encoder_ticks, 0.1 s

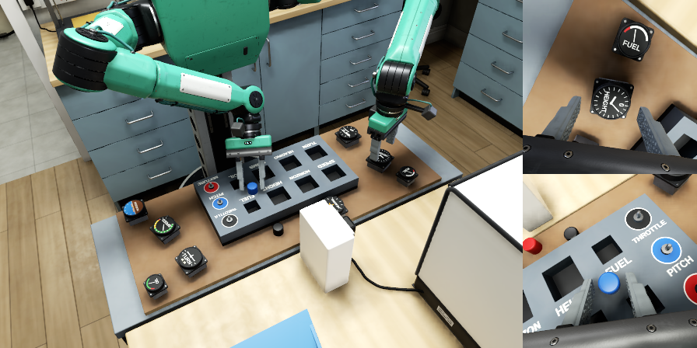R joints 110 19 -126 120 -120 78 -47, 557 -110 69, 56 -26 -79, -42 -91 -1, 40. L joints 103 43 -114 97 -82 74 -106, 615 242 78, 0 0 -100, 38 -92 0, 72. Torso joints 623. Base. Camera 1215 -342 810, -65 26 -71, 44 90 -7
3299,2264,613,3408,678,2938,1508,40,3222,2533,756,3150,1114,2895,839,72,623,0,0,2048

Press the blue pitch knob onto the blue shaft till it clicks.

3299,2265,613,3409,677,2938,1508,40,3223,2534,756,3151,1114,2895,839,72,623,0,0,2048
